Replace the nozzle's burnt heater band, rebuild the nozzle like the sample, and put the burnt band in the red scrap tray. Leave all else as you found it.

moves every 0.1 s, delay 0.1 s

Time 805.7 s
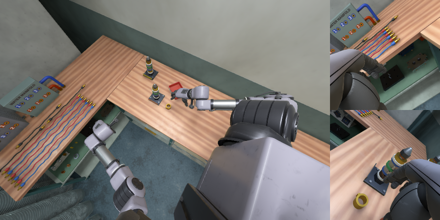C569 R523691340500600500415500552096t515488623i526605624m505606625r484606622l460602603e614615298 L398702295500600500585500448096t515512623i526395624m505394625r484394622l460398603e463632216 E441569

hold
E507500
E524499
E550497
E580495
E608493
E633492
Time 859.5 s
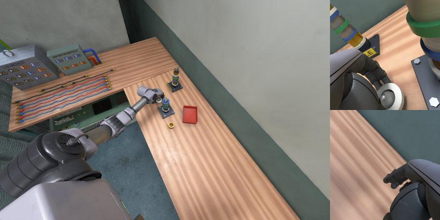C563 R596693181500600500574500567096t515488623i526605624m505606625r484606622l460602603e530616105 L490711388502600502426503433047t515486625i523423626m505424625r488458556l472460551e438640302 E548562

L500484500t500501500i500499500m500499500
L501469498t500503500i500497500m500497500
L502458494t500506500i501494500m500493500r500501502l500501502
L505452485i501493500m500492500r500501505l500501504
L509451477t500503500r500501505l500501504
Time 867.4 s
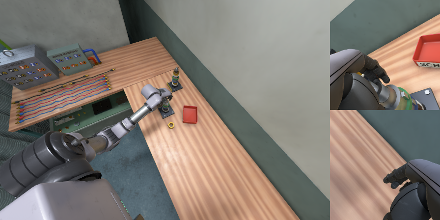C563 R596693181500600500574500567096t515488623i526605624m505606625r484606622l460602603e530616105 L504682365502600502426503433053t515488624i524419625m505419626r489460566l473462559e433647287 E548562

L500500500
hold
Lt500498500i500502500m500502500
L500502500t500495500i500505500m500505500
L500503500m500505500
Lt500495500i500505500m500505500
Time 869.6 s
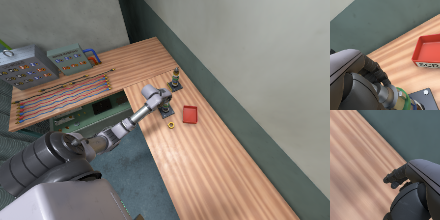C563 R596693181500600500574500567096t515488623i526605624m505606625r484606622l460602603e530616105 L504679365502600502426502433035t514479624i523429626m505429626r488458557l473462553e432646289 E548562

L500455501i498522493
L498450501r500499499l500499499
L485458502l500499499
L472476503
L464502504
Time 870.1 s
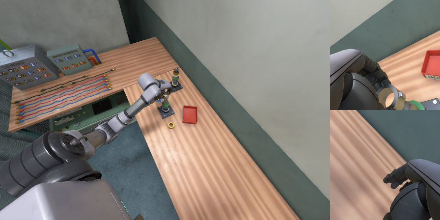C563 R596693181500600500574500567096t515488623i526605624m505606625r484606622l460602603e530616105 L500657365502600502426503433034t514479624i523429625m505430625r488457556l472460551e422639299 E548562

L464526504
L467541503
L471545503
L474547503
L474547503
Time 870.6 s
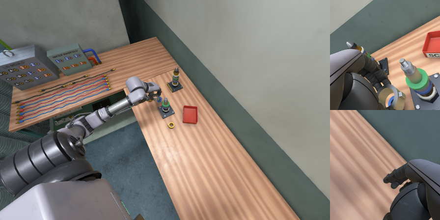C563 R596693181500600500574500567096t515488623i526605624m505606625r484606622l460602603e530616105 L483674367502600502426502433034t514479624i523429625m505430625r488457556l472460551e402631296 E548562

L474547503
L474548503
L477547503t507459483
L482546502
L490542501
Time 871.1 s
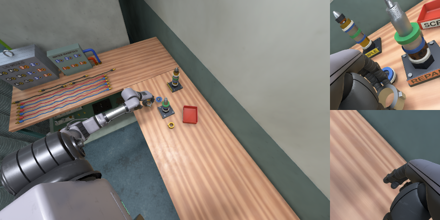C563 R596693181500600500574500567096t515488623i526605624m505606625r484606622l460602603e530616105 L471696369502600502426502433034t514479624i523429625m505430625r488457556l472460551e400633291 E548562

L497534500
L501521500
L500512500
L500505500
hold
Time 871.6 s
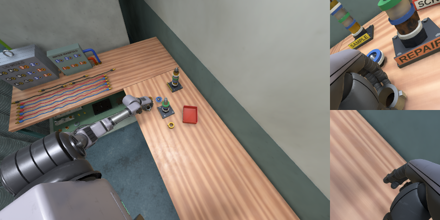C563 R596693181500600500574500567096t515488623i526605624m505606625r484606622l460602603e530616105 L469712369502600502426503433034t516479624i523429625m505430625r488457556l472460551e407639288 E548562

hold
hold
L500500500t502478494i499512497m500511496
L500501500t500501500i500501500m500501500
Li500499500m500499500
hold
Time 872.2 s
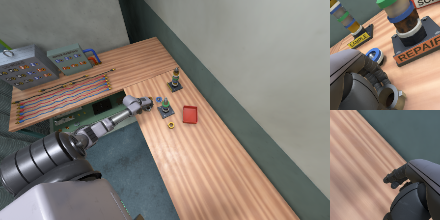C563 R596693181500600500574500567096t515488623i526605624m505606625r484606622l460602603e530616105 L469712369502600502426503433036t516481624i523429626m505430625r488457556l472460551e408639288 E548562

Lt500499500i500499500m500499500
L500500500i500499500m500499500
L500494500t500503500i500495500m500495500
L500486500t500506500i501491500m500491500r500502505l500501504
L501475501t500509500i501490500m500489500r500503506l501503505
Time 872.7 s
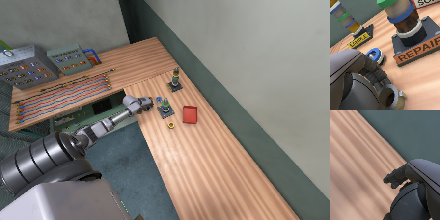C563 R596693181500600500574500567096t515488623i526605624m505606625r484606622l460602603e530616105 L469711369502600502426503433044t515483624i523424626m505425626r488457556l472460551e406638288 E548562

L506466502t500509500i501490500m500490500r500503507l501502506
L519463505i501495500r500501505l500501505
L533467508t500502500r500500504
L542471509l500500502
L545474509
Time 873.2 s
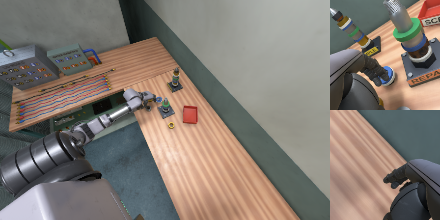C563 R596693181500600500574500567096t515488623i526605624m505606625r484606622l460602603e530616105 L478694371502600502426503433064t515493624i524414626m505414626r489460565l473462559e410638292 E548562

L544479505
L543484498
L536494487
L529501479
L519504480
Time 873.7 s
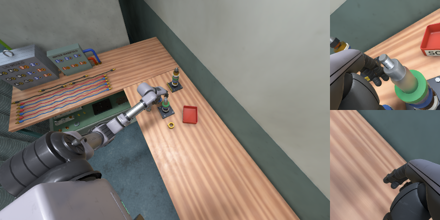C563 R596693181500600500574500567096t515488623i526605624m505606625r484606622l460602603e530616105 L498686371502600502426503433064t515493625i524414626m505413626r489460566l473462559e428644292 E548562

L512502487
L505501494
hold
hold
hold
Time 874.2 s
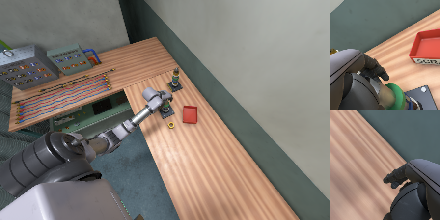C563 R596693181500600500574500567096t515488623i526605624m505606625r484606622l460602603e530616105 L504687365502600502426503433064t515493625i524414626m505413626r489460566l473462559e434647286 E548562

L500501500t500499500m500502500
L500503500t500495500i500504500m500505500
hold
Lt500496500m500505500
Lt500496500i500504500m500506500
Lt500496500i500504500m500506500
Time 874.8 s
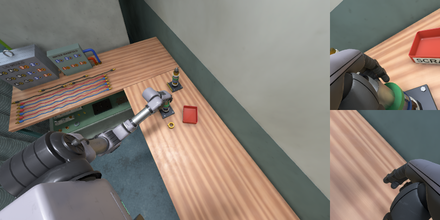C563 R596693181500600500574500567096t515488623i526605624m505606625r484606622l460602603e530616105 L504688365502600502426503433054t515488625i524417626m505419626r489460566l473462559e434647286 E548562

Lt500496500i500504500m500506500
Lt500496500i500505500m500506500
Lt500501500i500505500m500501500
Li499506500m500500499
Lt500492499i500503499m500505498
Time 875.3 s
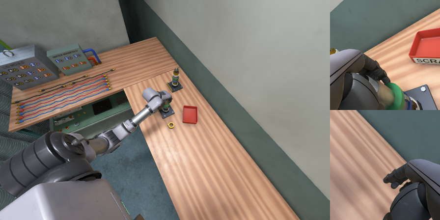C563 R596693181500600500574500567096t515488623i526605624m505606625r484606622l460602603e530616105 L504688365502600502426503433048t515487625i523424626m505424626r489460566l473462559e434647286 E548562

Lt501483498i500505499m500509498r500500498l500500498
Lt501476496i499508498m500511497r500500497
Lt501478496l500500497
L500499500t501478496i499510498m500512497r500500497
L500493500r500500497l500500498
L500486501l500500498
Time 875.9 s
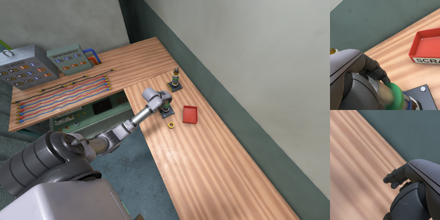C563 R596693181500600500574500567096t515488623i526605624m505606625r484606622l460602603e530616105 L504688365502600502426503433044t515484624i523424625m505426625r489460562l473462556e434647286 E548562

L500473501r500499497l500500498
L500461501
L500454501r500499497l500499498
L498453501
L489456501
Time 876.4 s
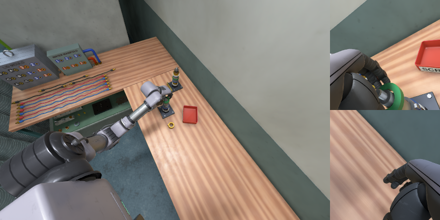C563 R596693181500600500574500567096t515488623i526605624m505606625r484606622l460602603e530616105 L504670365502600502426503433044t515484625i523424625m505426626r488459557l473462553e431644292 E548562

L477465503t502478496r500499499l500499499
L465493504
L460519505
L461537504r500499499l500499499
L466543504
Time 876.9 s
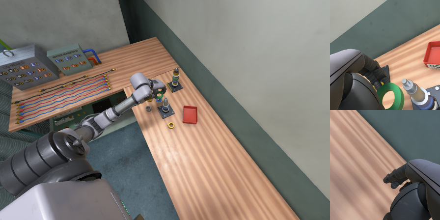C563 R596693181500600500574500567096t515488623i526605624m505606625r484606622l460602603e530616104 L491663366501600502426502433044t515484625i523424625m505426626r488458556l472461552e411635299 E548562

L469546503
L469545503
L471543503
L474538503
L481528502
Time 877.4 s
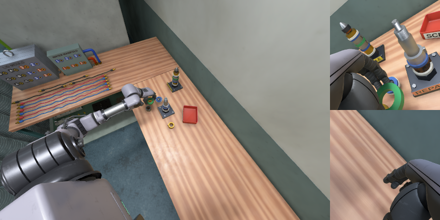C563 R596693181500600500574500567096t515488623i526605624m505606625r484606622l460602603e530616105 L474686368502600502426502433044t515484625i523424625m505426626r488457555l472460551e398630294 E548562

L488517502
L495507501
hold
hold
hold
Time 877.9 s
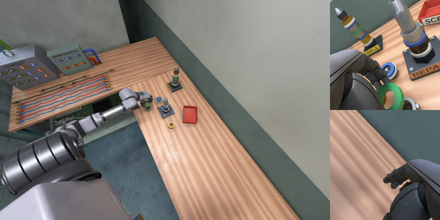C563 R596693181500600500574500567096t515488623i526605624m505606625r484606622l460602603e530616105 L468695369502600502426503433044t515484625i523424625m505426626r488457555l472460551e397630292 E548562

L501507500
L501515500
L501525499
L501530499
L501527499
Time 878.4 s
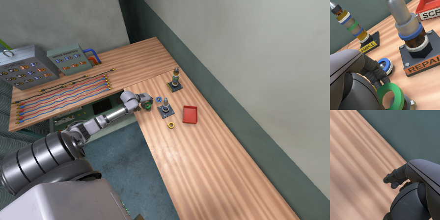C563 R596693181500600500574500567096t515488623i526605624m505606625r484606622l460602603e530616105 L469704369502600502426503433044t515484625i523424625m505426626r488457555l472460551e403636289 E548562

L501518500500500500500
L500507501
hold
L500500500
hold
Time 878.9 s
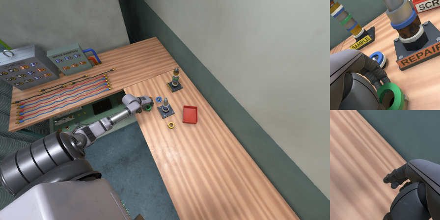C563 R596693181500600500574500567096t515488623i526605624m505606625r484606622l460602603e530616105 L469709369502600502426503433044t515484625i523424625m505426626r488457555l472460551e406638288 E548562

Lt502483497i500507499m500509497
L500500500t500494500i500502500m500503500
L500501500t500501500i500499500m500499500
hold
L499499500i500499500m500499500
L499493500t500501500i500499500m500499500
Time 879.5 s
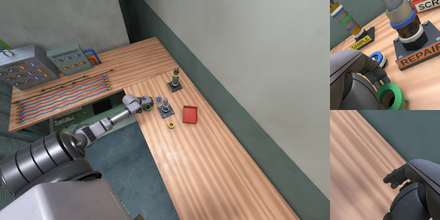C563 R596693181500600500574500567096t515488623i526605624m505606625r484606622l460602603e530616105 L469709369502600502426503433048t515487625i523423625m505424626r488457555l472460551e406638288 E548562

L501484501t500503500i500497500m500497500
L510474504497500498500t500504500i500496500m500493500r500501503l500501502
L519467506494500495500t500502500m500495500r500501505l501502505
L532468511491500491500t500500499r500501505l501502506
L541475513488500489500t500499500r500501506l500501505
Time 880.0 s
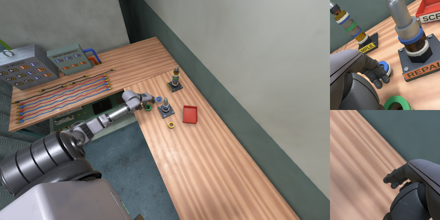C563 R596693181500600500574500567096t515488623i526605624m505606625r484606622l460602603e530616105 L473699370505600498426502433056t515490625i524419625m505418626r488458558l473461553e404635292 E548562

L548479511486500488500r500501505l500500504
L547483505488500489500r500501504l500500502
L541492492492500492500r500501503
L534501480496500496500
L523505479
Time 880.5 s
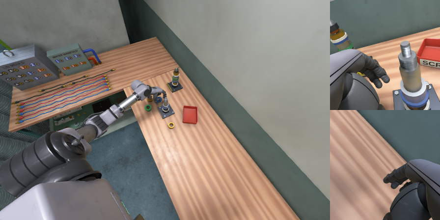C563 R596693181500600500574500567096t515488623i526605624m505606625r484606622l460602603e530616105 L498689371524594477426502432055t515489625i524419625m505418626r489460566l473462559e422639299 E548562

L514503485
L506501493
L502500497
hold
hold
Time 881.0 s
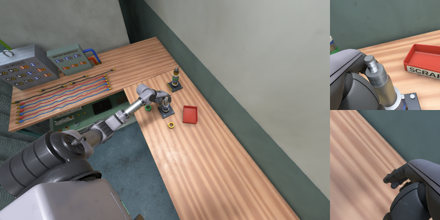C563 R596693181500600500574500567096t515488623i526605624m505606625r484606622l460602603e530616105 L504690365524594477427502432055t515489625i524419625m505418626r489460566l473462559e424641296 E548562

L500501501t500499500i500502500m500502500
L500502501t500495500i500505500m500506500
L500502500
Lt500495500i500505500m500506500
Lt500496500i500505500m500506500
Lt500496500i500505500m500506500
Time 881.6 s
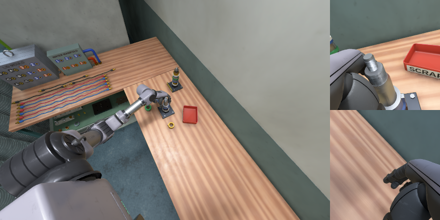C563 R596693181500600500574500567096t515488623i526605624m505606625r484606622l460602603e530616105 L504691365524594477426502432044t515484625i523424625m505425626r489460566l473462559e425641296 E548562

Lt500496500i500505500m500506500
Lt499500500i500502500m500501499
Lt501484497i499507499m500508497r500500499
Lt502468491i499514497m500515494r500500497l500500497
Lt504458484i498520494m500521492
Lr500500497
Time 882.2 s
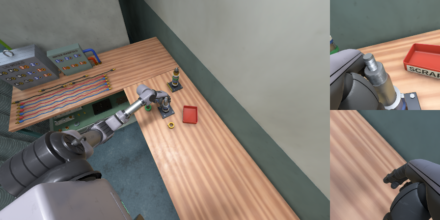C563 R596693181500600500574500567096t515488623i526605624m505606625r484606622l460602603e530616105 L504691365524594477427502432035t515479624i523428625m505429625r489460564l473462557e425641296 E548562

Lt504461486i498521494m500521492r500500497l500500498
Lt503469491i499517496m500517494r500500497l500500498
L500499501t503470491i499516496r500500497l500500498
L500494500r500499497l500499498
L500486500l500499498
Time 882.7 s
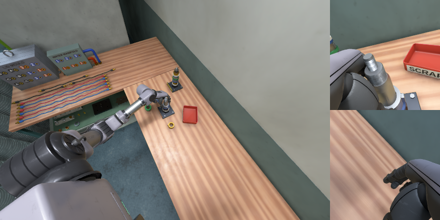C563 R596693181500600500574500567096t515488623i526605624m505606625r484606622l460602603e530616105 L504690365524594477427502432035t515480624i523429626m505429625r489460559l473462554e424641296 E548562

L500473501t504466488i499518495m500519493r500499498l500499498
L500461501t505462486i498520494m500521492r500499498l500499498
L500454501t506458483i498522493m500523491
L500451501r500499499l500499499
L500449501r500499499
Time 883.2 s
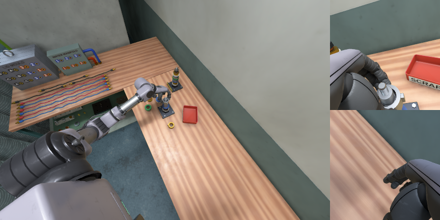C563 R596693181500600500574500567096t515488623i526605624m505606625r484606622l460602603e530616105 L503672365524594477427502432035t514479624i523429625m505429626r488458557l472460551e418637301 E548562

L497451499r500499499
L486469490
L475483480
L470507475
L470527476
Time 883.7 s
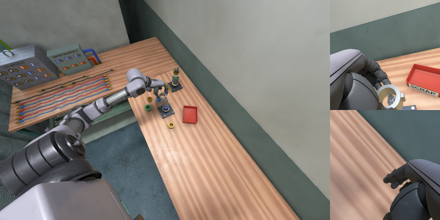C563 R596693181500600500574500567096t515488623i526605624m505606625r484606622l460602603e530616104 L495658359524594478427503432035t515479624i523429625m505429626r488457556l472460551e398622306 E548562

L475540479
L477545481
L478547482
L478547483t505462486i498521494m500521492
L478547483t504465488i498519495m500519493
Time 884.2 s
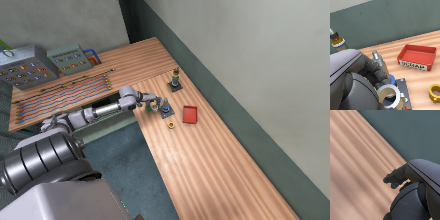C563 R596693181500600500574500567096t515488623i526605624m505606625r484606622l460602603e530616105 L482681348524594477427503432035t515479624i523429625m505429626r488457556l472460551e389623294 E548562

L479547483t504470491i499516496m500517494
L482547485
L485546489t504468489i499518495m500518493
L492541494t504464487i498520494m500519492
L497532498t504460484i498522493m500521491
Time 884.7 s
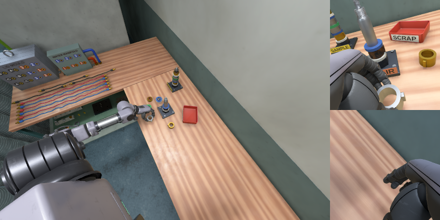C563 R596693181500600500574500567096t515488623i526605624m505606625r484606622l460602603e530616105 L474704342525594477427502432035t516479624i523429626m505430626r488457556l472460551e390630283 E548562

L500522500t504458484m500522491
L500512500
L500505500i498522493
Lt503465488i499518495m500518493
Lt503470490i499516495m500516494
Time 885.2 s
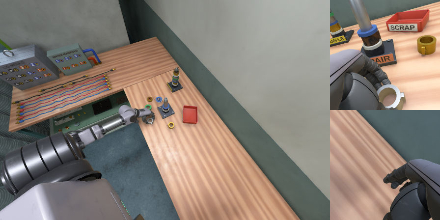C563 R596693181500600500574500567096t515488623i526605624m505606625r484606622l460602603e530616105 L474712341524594477426502432035t516479625i523429625m505430626r488457556l472460551e396636279 E548562

hold
L500500500t502476494i499512497m500512496
L500501500t501491499i500504500m500504499
Lt500499500i500499500m500499500
L500501501t500500499
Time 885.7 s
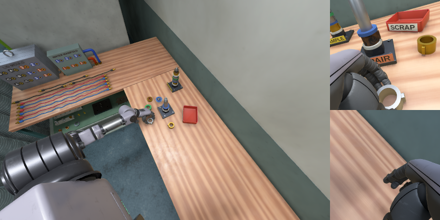C563 R596693181500600500574500567096t515488623i526605624m505606625r484606622l460602603e530616105 L474713341524594477427502432038t516482625i523428626m505429626r488457556l472460551e396636279 E548562

Lt500500499i500499500m500499500
Li500499500m500499500
L500499499t500502500i500497500m500497500
L500493499t500505501i501494500m500494500r500501503l500501502
L500485500t500507500i501492500m500492499r500501505l501502505
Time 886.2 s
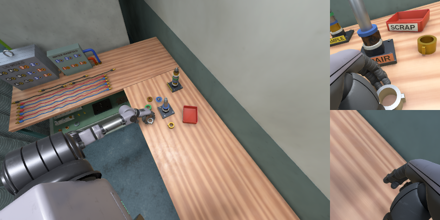C563 R596693181500600500574500567096t515488623i526605624m505606625r484606622l460602603e530616105 L474712341524594477427502432042t516483624i523425625m505426626r488457556l472460551e396636279 E548562

L500472502t500508500i501490500m500490499r500501506l501502506
L502461503m500492500r500501506l500501505
L508452506i500497500r500501505l500500504
L513450510r500501504
L516449513
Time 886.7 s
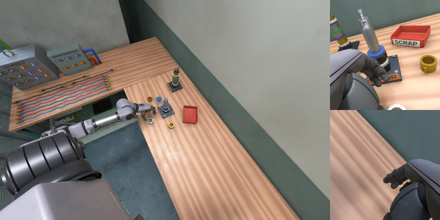C563 R596693181500600500574500567096t515488623i526605624m505606625r484606622l460602603e530616105 L477691344524594477427502432062t515492624i524415625m505415626r489459565l473462559e387625288 E548562

L517450513
L518451514
L520452516t500499500
L525459520
L531467525
